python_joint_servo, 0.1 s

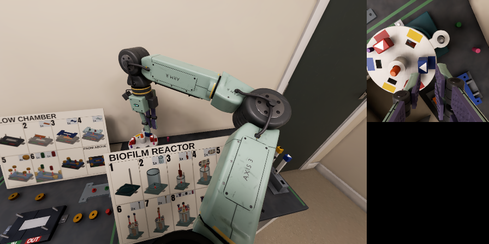R joints 40 115 -71 102 -61 102 1, 642 136 224, 0 0 -100, 93 -36 0, 19. Torso joints 598. Base. Camera 243 0 542, 80 0 -60, 0 -100 0
arm.servo_j([0.696, 2.009, -1.232, 1.786, -1.059, 1.780, 0.012])
arm.gripper.move(0.019)
torso.move(0.598)
base.move(0.000, 0.000, 0.000)

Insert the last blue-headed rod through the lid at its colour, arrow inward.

arm.servo_j([0.827, 1.995, -1.201, 1.813, -1.056, 1.798, 0.017])
arm.gripper.move(0.026)
